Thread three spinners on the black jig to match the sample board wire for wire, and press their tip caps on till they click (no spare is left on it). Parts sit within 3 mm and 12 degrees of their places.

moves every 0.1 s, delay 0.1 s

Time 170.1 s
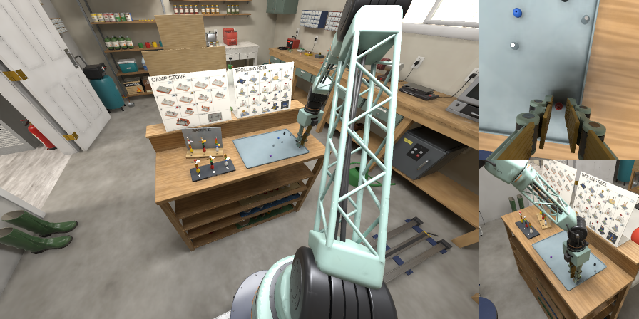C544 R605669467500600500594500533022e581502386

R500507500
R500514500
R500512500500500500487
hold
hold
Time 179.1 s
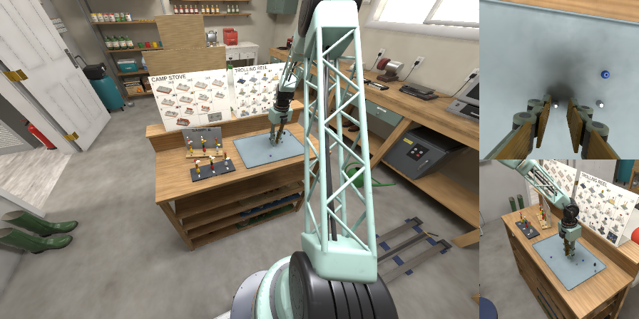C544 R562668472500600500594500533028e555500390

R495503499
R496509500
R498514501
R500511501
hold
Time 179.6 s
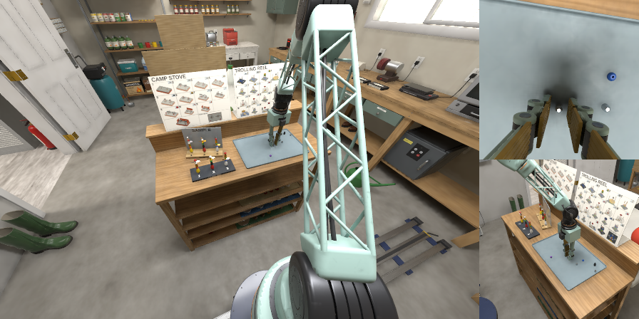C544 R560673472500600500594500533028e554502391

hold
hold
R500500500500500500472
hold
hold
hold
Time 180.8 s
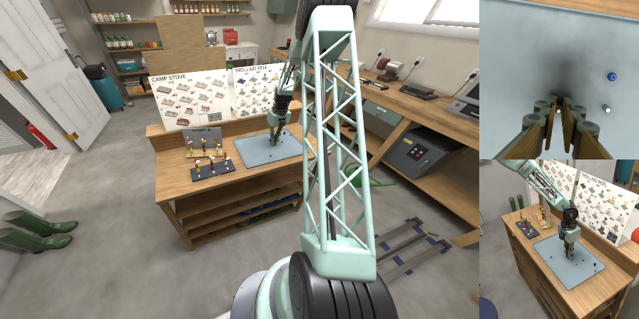C544 R560673472500600500594500533010e554502392

R492464495
R484469492
R472474485
R461476479
R455480476
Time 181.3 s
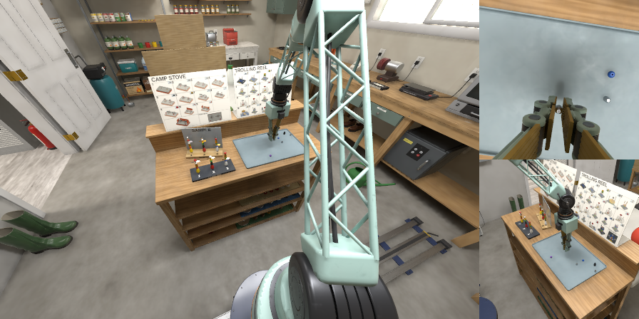C544 R553657469500600501594500533010e549491383

R454483475
R454485475
R454484475
R454484475
R454484475
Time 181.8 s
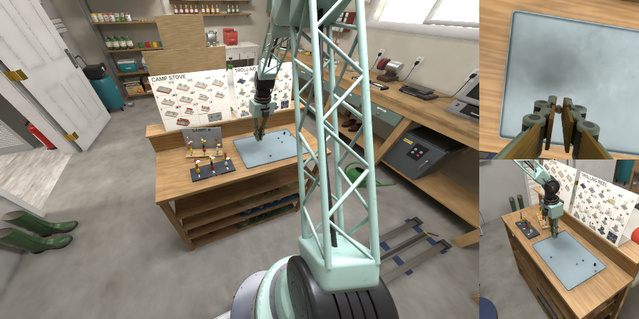C544 R528647455501600501594498533010e534479371

R455485476
R455485476
R454485475
R453485475
R453488475
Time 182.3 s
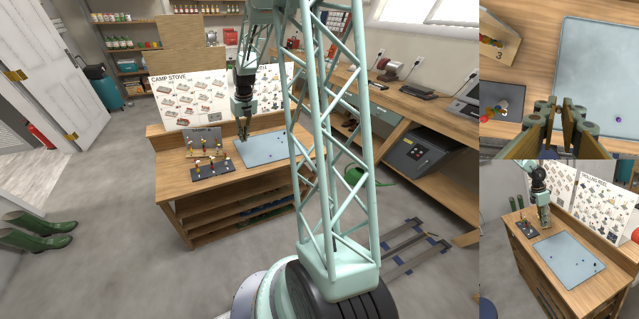C544 R503639442501600501594498533010e521471359

R453491474
R452495474
R451497475
R451499475
R451500474
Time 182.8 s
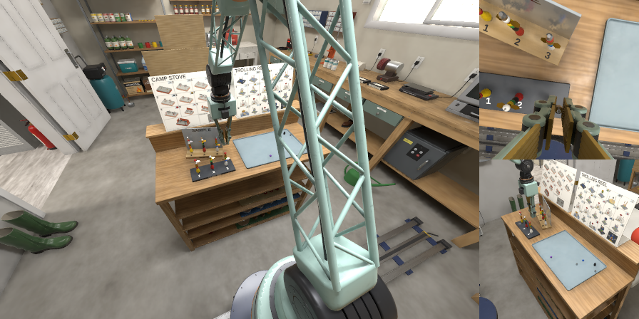C544 R477634428502600501594498533010e508467349

R451500474
R452501474
R455502476
R459502478
R466506482
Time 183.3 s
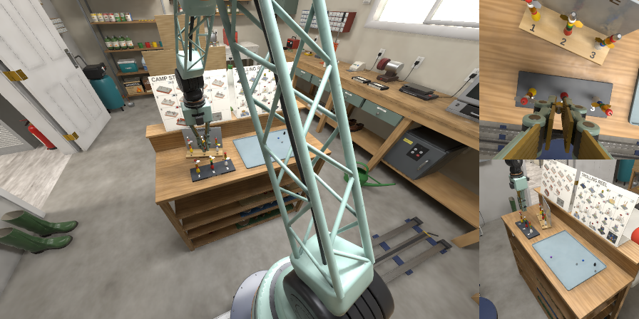C544 R451634415502600501594498533010e494467342

R474509486
R484512492
R492511496
R497507499
R500503500
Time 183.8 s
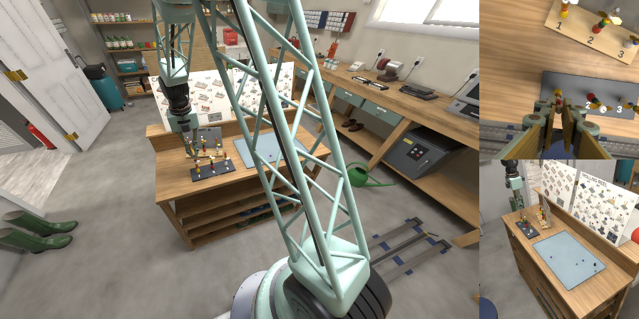C544 R439638408501600500594499533010e486469341

hold
hold
hold
R499502500
R499503500
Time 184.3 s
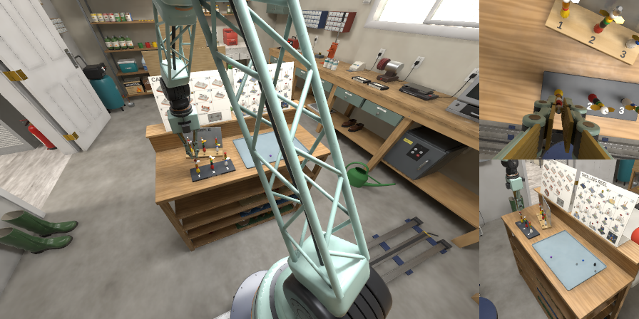C544 R439639408500600500594500533010e486469341

R500505500
R500505500
R500504500
R500502500
hold
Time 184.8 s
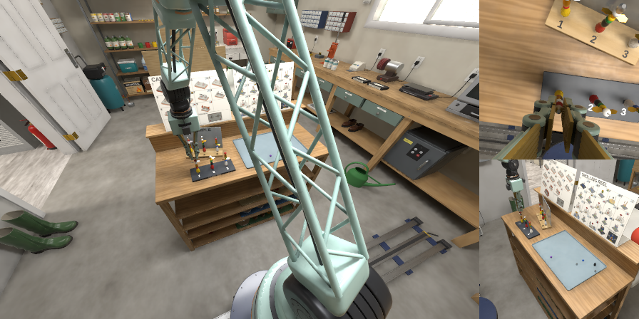C544 R439641408500600500594500533010e485470343

hold
R500502500
R500505500
R500506500
R500506500
hold
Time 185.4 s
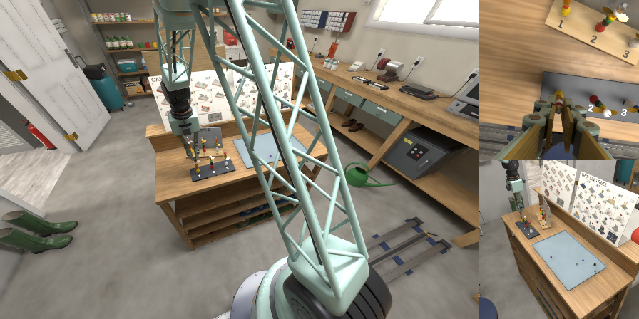C544 R439642408500600500594500533010e485471343

hold
R500502500
R500498500
R500497500
hold
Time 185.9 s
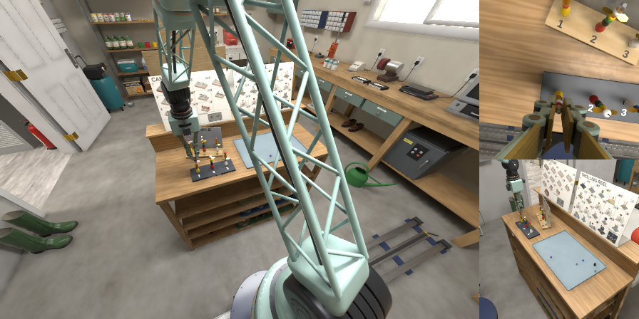C544 R439642408500600500594500533010e485471343

hold
R500500500
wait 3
R500500500500500500517
hold
hold
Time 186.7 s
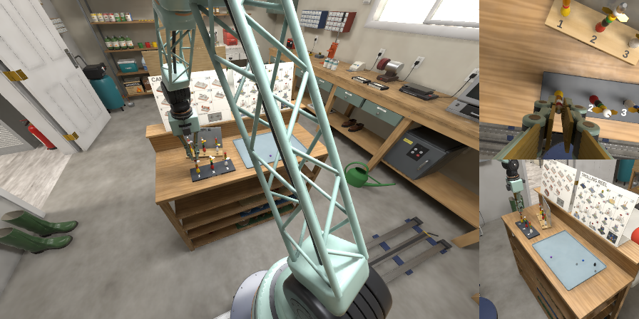C544 R439642408500600500594500534010e485471343

hold
hold
hold
R501495500
R505483502
R513476507
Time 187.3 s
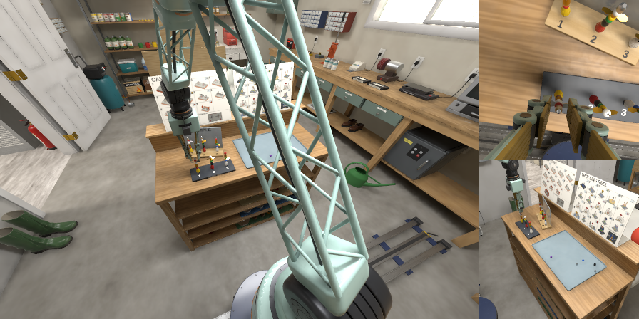C544 R439641408500600500594500534028e486470342

R526481514
R538491521
R546497525
R549500527
R549502527
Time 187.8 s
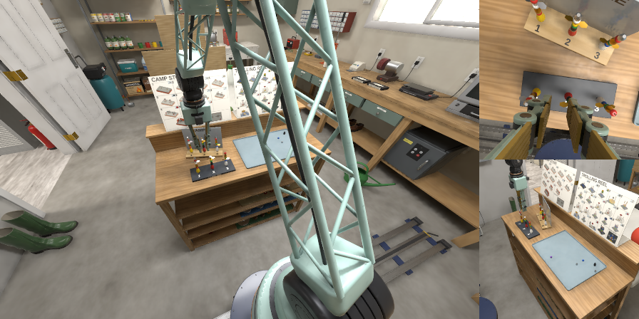C544 R455633417499600500594501534028e497466343

R549501526
R549501526
R550503527
R549505527
R548506527
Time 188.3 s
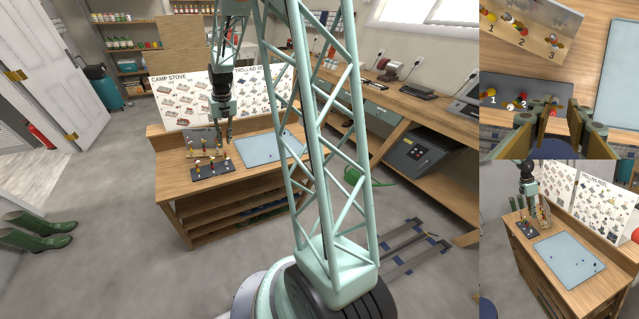C544 R482634431499600499594502534028e511467352

R548508526
R548512526
R548514526
R548513526
R548513526
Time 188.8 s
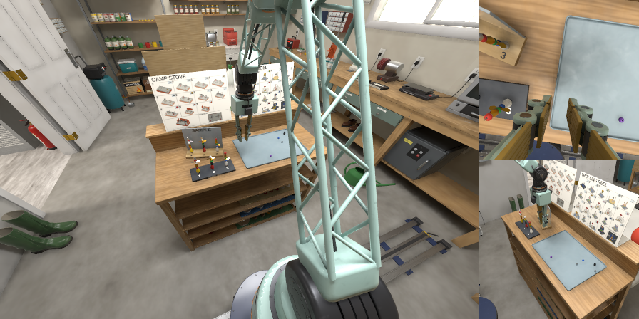C544 R508639445499600499594502534028e525473362

R548514526
R548514526
R547514526
R548514526
R548514526
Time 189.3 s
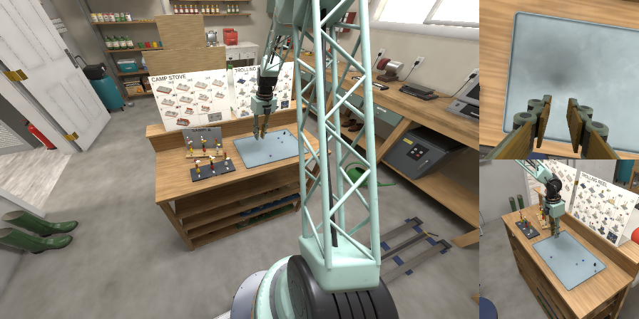C544 R534646459499600499594502534028e539481373

R548514526
R547514527
R547514526
R546515525
R543518524
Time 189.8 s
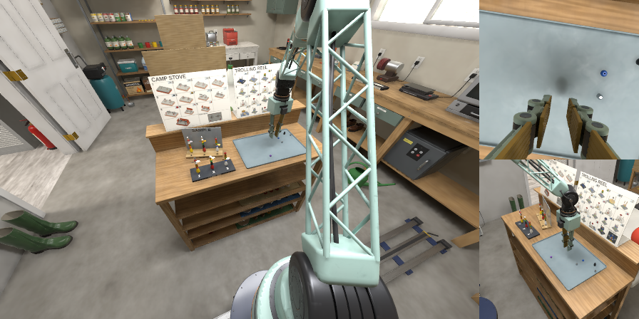C544 R560653472499600498594502534028e554492384

R536522521
R524524514
R513524508
R505520503
R501514501
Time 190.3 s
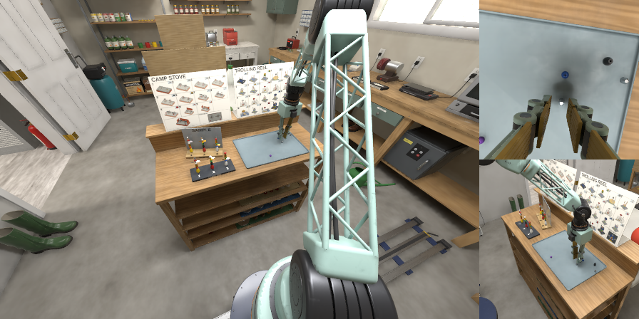C544 R577665481499600498594502534028e564505393

R499506500
hold
hold
hold
R500509500
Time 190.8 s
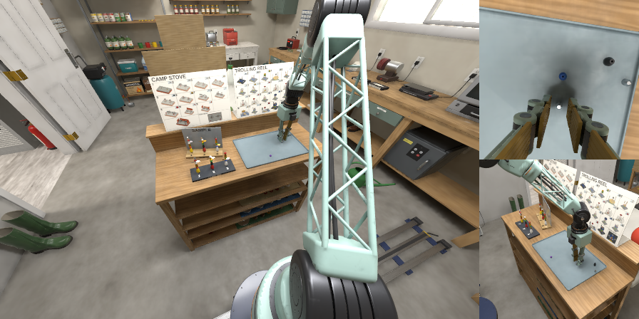C544 R577668481500600500594500534028e564506394

R500516500
R500513500
R500503500
hold
hold
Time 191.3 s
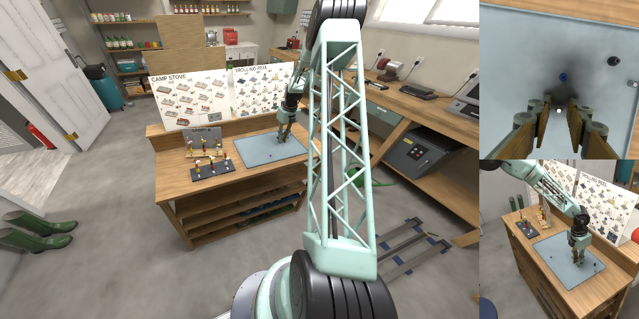C544 R577673481500600500594500534028e564509395

R500500500500500500472
hold
hold
hold
hold
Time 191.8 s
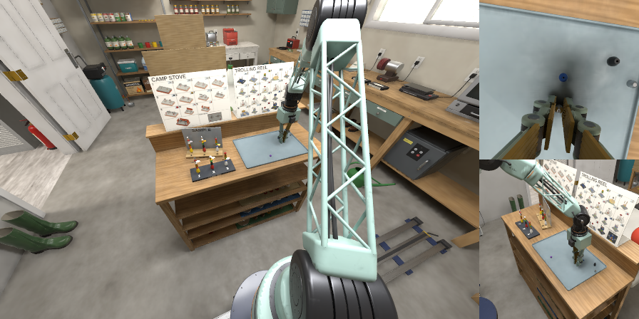C544 R577673481500600500594500534011e564509395

hold
hold
hold
R500486500
R499472499
R494465496
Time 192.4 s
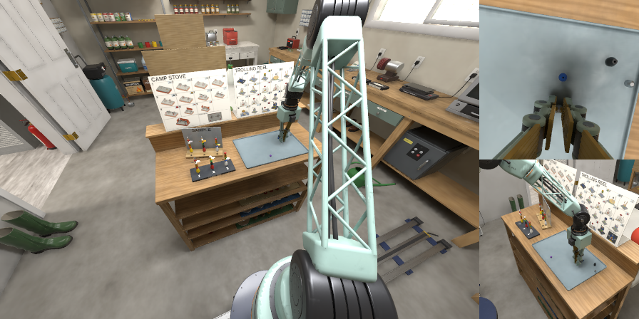C544 R577669481500600500594500534010e564507394

R486471492
R473475485
R461478478
R455483475
R455486474
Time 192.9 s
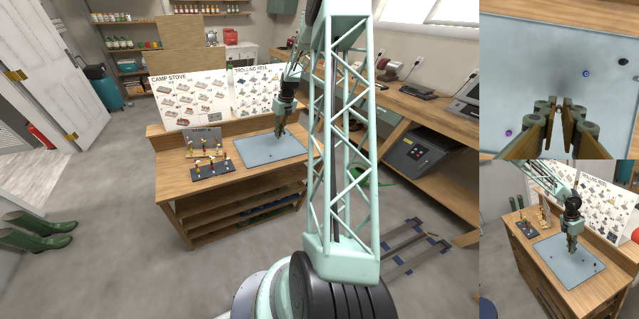C544 R564654474501600502594499533010e557494385

R455487474
R454487474
R454487474
R455487474
R455487474
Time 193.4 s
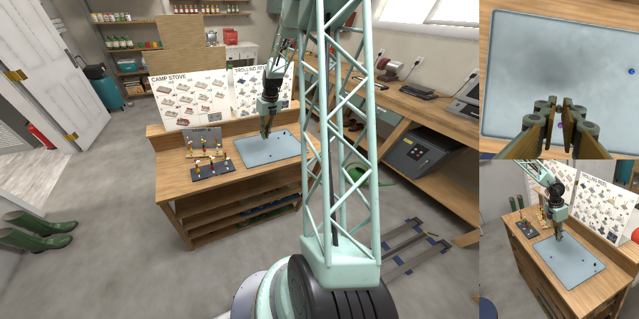C544 R539647460501600501594498533010e541482374

R455487474
R455488474
R454487474
R454488474
R454487474
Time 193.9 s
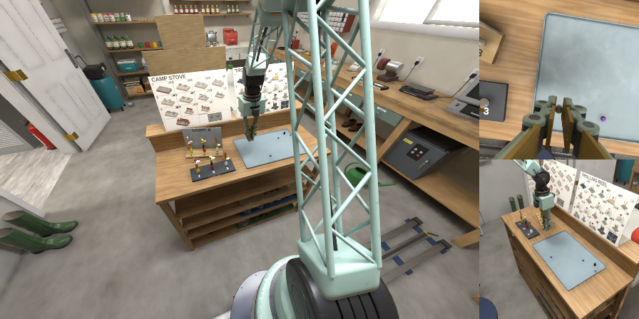C544 R514640446501600501594498533010e528473363

R454488475
R454490474
R454493474
R453494474
R453496473
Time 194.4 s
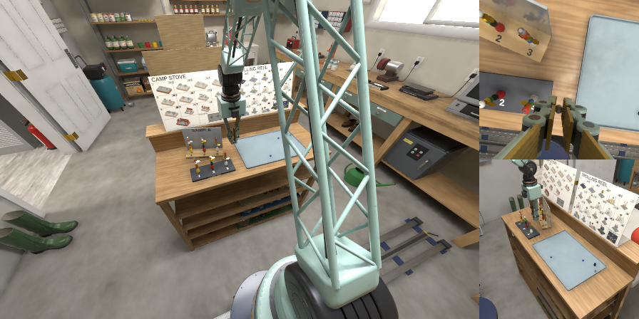C544 R488634432501600501594498533010e515467352

R453499473
R455501475
R460502478
R467506481
R475509486
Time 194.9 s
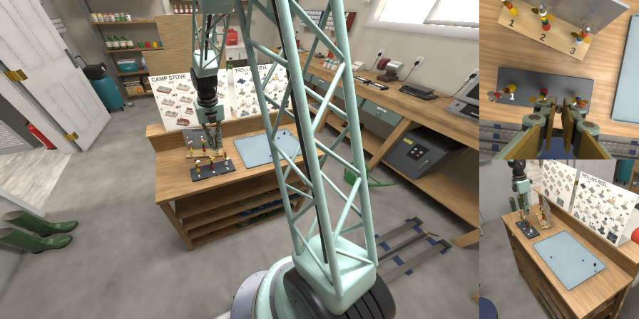C544 R465634418502600501594498533010e502465345

R485512492
R492512496
R497508499
hold
hold
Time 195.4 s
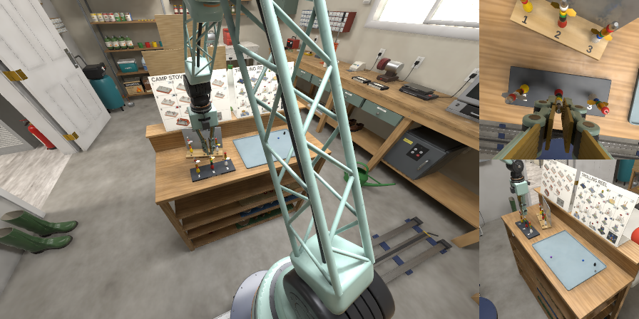C544 R459639415501600500594500534010e497467345

hold
hold
R500501500
R500503500
R500505500
R500506500
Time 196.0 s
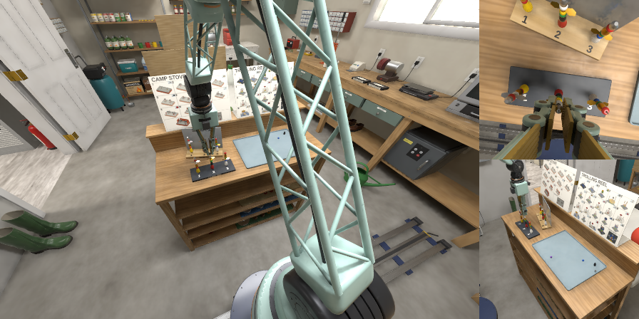C544 R459640415500600500594500534010e497468346

R500504500
R500502500
hold
hold
R500502500
R500505500
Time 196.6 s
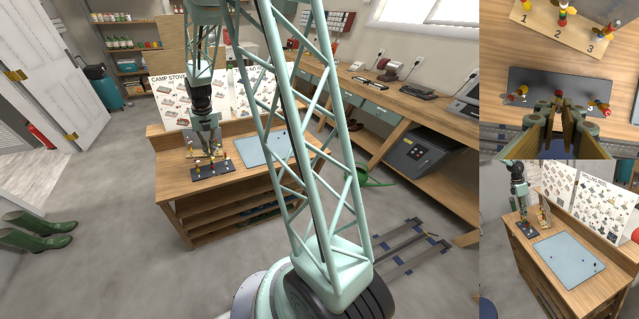C544 R459641415500600500594500534010e497468347

R500506500
R500506500
R500506500
hold
R500502500
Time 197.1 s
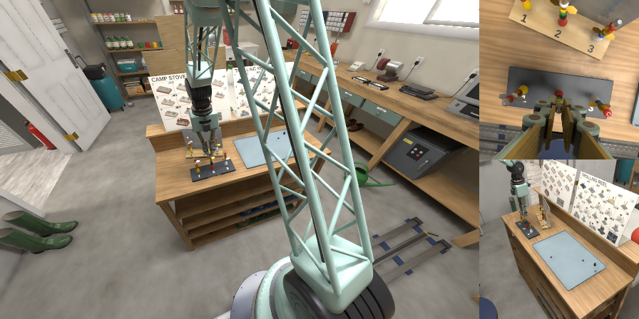C544 R459642415500600500594500534010e496469347

R500498500
R500497500
hold
hold
R500500500
hold
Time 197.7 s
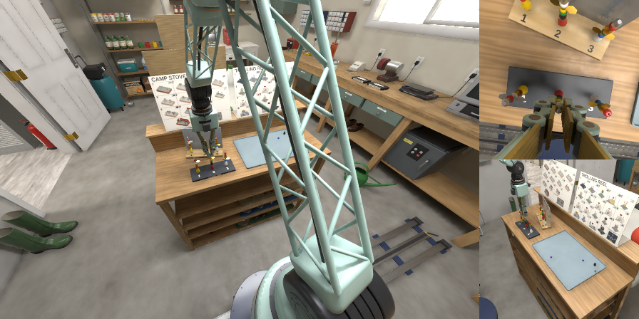C544 R459642415500600500594500534010e496469347

hold
hold
R500500500500500500517
hold
hold
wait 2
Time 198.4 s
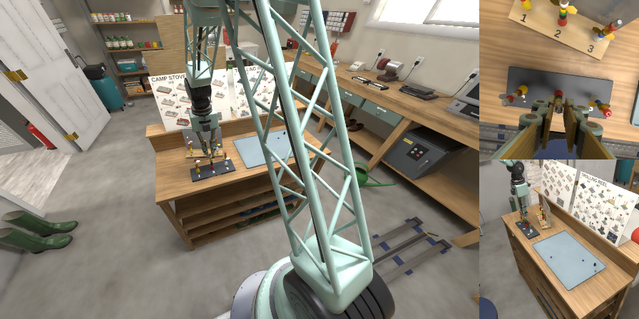C544 R459642415500600500594500534024e496469347

hold
R501495501500499500500
R504483502500497500500
R511476507500494500500
R524480516500491500500
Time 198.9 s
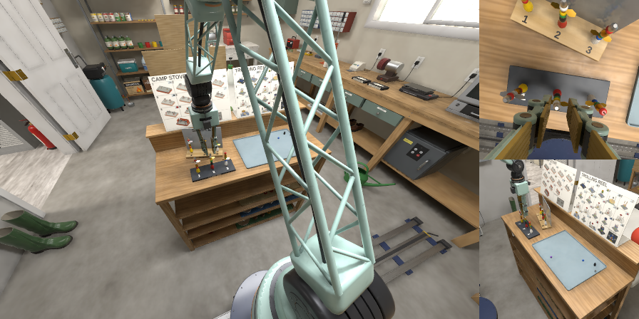C544 R460637416500600500593500537028e498467346

R536491524500489500500
R543498528499488500500
R546501529500487500500
R546503530500486499500
R546504529501486499500
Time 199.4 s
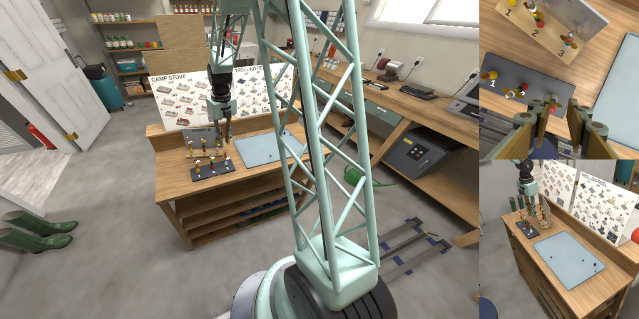C544 R481634429499600499582501557028e510466349

R546506530501487499500
R547507530501487499500
R546508530501487498500
R545509529502487498500
R545510529502486499500
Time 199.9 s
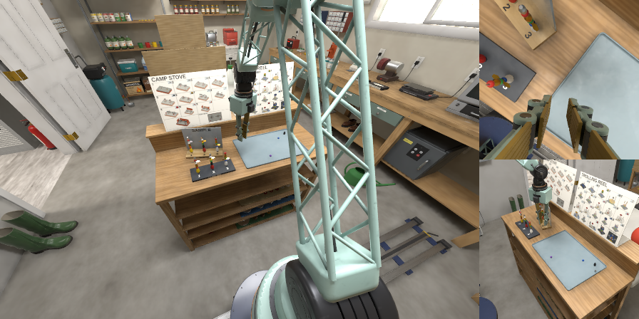C544 R506637445499600499565502576028e523472360

R546510530501486499500
R546510531501487498500
R545510529502487498500
R545510529502487499500
R546510529502487499500
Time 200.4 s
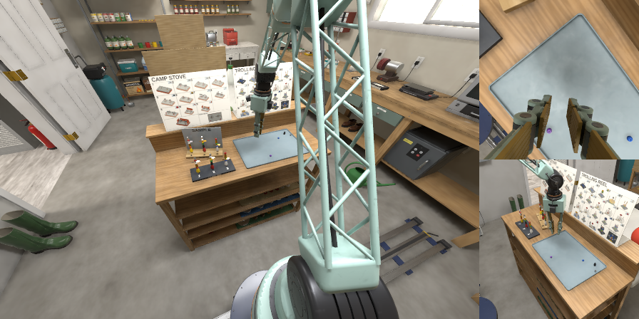C544 R531642461499600499543502590028e536480372

R546510530502487498500
R545509530502486498500
R545510530502486499500
R546510530502487499500
R546510530502487499500
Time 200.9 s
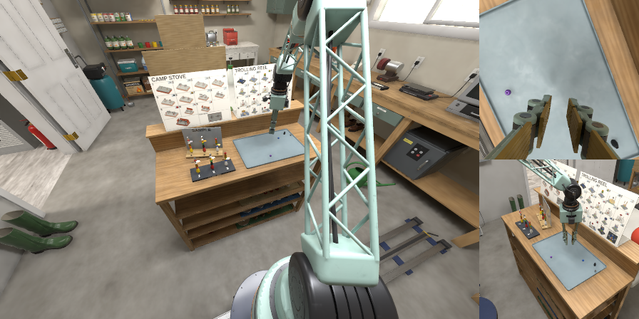C544 R556647477499600499518502598028e550491383

R545510530502487499500
R545510529502487498500
R545510529502487498500
R544512530502487499500
R542514528502487499500
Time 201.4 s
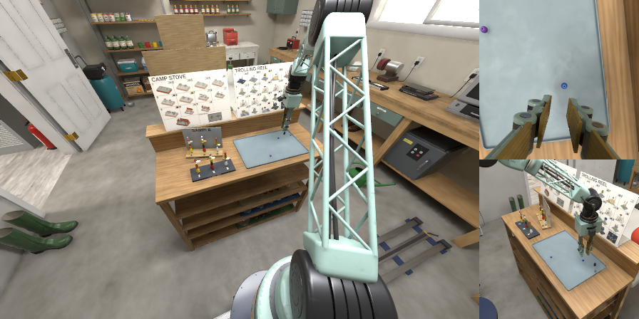C544 R582652493499600498493502600028e564506393

R535519524502488499500
R525523517502491498500
R513526509502494498500
R504525504
R501520502502499499500
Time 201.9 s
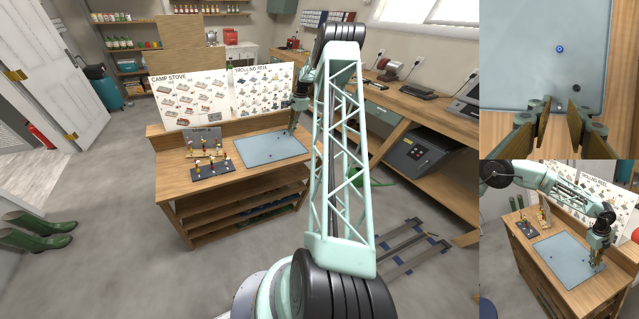C544 R596664502499600498475501597028e574522401

R499514500
R499506500
hold
R500500500
hold
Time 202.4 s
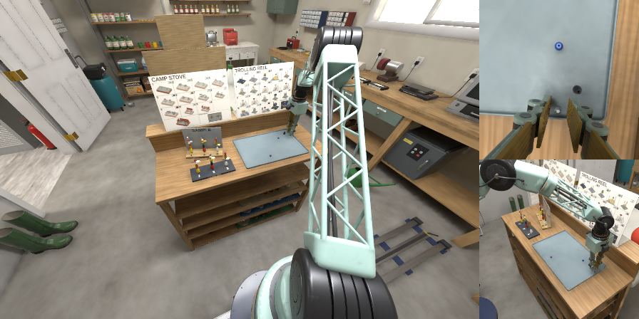C544 R596668502500600500475500597028e574525403

hold
R500508500
R500515500
R500513500
R500503500
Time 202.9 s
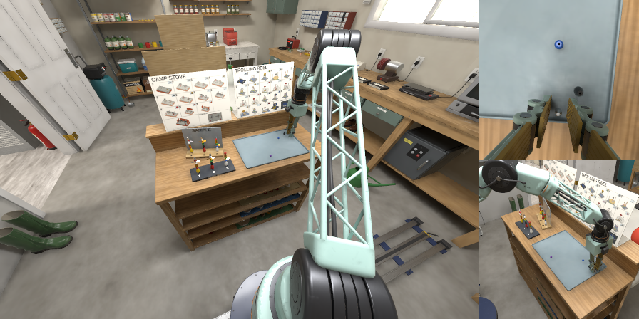C544 R596673502500600499475500597028e574526403

R500499500
hold
hold
hold
R500500500500500500472
hold
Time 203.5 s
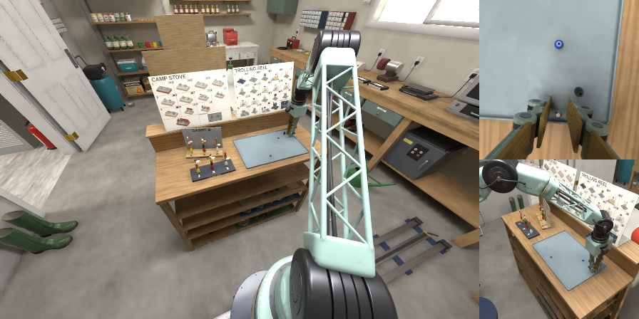C544 R596673502500600500475500597028e574527404

hold
hold
hold
hold
hold
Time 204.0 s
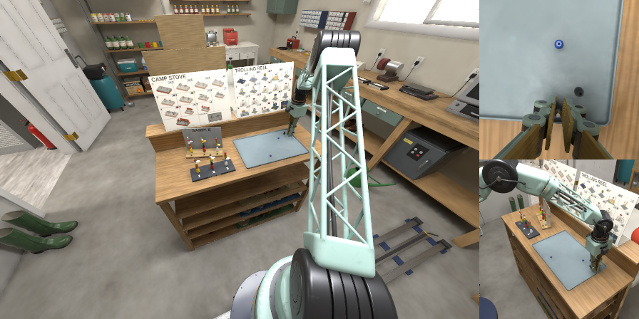C544 R596673502500600500475500597010e574527404

hold
R500485500
R500470500
R498463498500502500500
R494470496500505500500
R482475488499509500500
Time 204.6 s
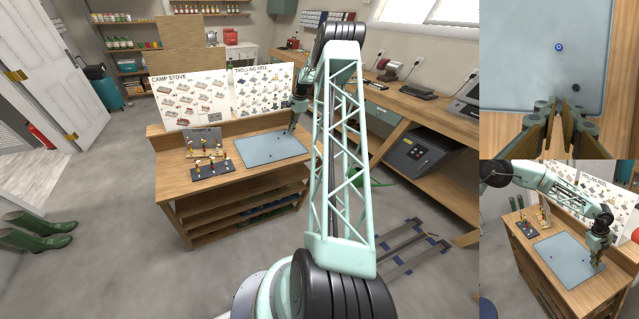C544 R595663502500600501476499597010e574520401

R470477480499512500500
R461483475499514500500
R458487472498514500500
R457490470498515501500
R456490470498515501500
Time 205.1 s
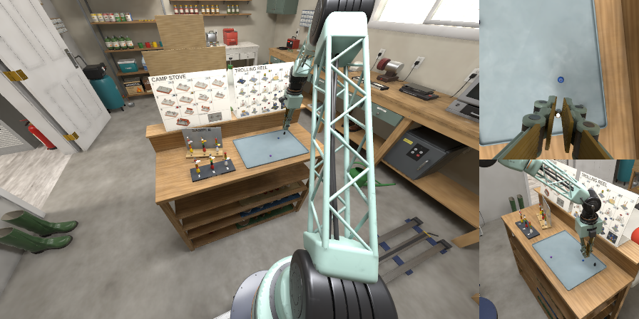C544 R579652491501600502498498600010e564504392

R456491470498515501500
R456491471498515501500
R457491471498515501500
R457491471498515502500
R457491471498515502500
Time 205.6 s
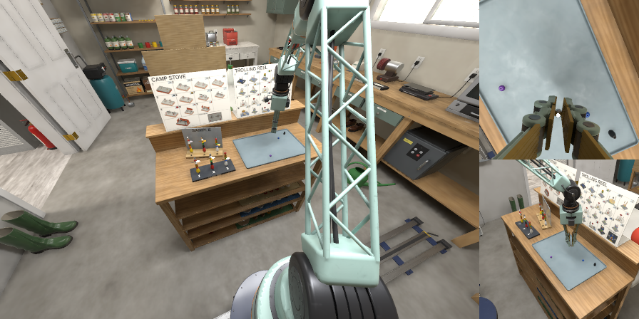C544 R555647475501600502528498596010e550489381

R456491470498515501500
R456491471498515501500
R456491471498515501500
R457491471498515501500
R457491471498515501500
